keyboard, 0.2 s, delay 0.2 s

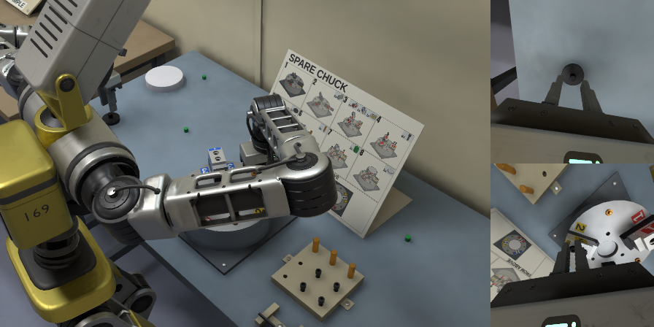R 43 890 893, 1 100 0, -96 1 -29, 11. L -402 974 1313, -1 100 0, 70 1 -72, 34. Base. Camera 1032, 0 68 74, 100 1 0

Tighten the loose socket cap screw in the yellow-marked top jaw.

R> d3 w2 q23 z15
